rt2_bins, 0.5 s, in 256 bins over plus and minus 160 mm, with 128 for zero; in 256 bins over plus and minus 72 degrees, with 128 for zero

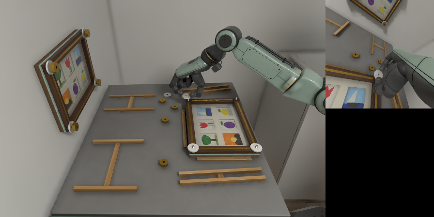R 697 221 832, 2 1 -100, 89 45 2, 13, tips 22 33 129, 24 77 131, 8 54 76, -13 52 67. Base. Camera 186 765 1306, 63 -52 -58, -66 -75 -4

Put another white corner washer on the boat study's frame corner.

0 126 122 126 128 128 128 255 128 128 128 128 128 128 128 128 128 128 128 128 128 128 128
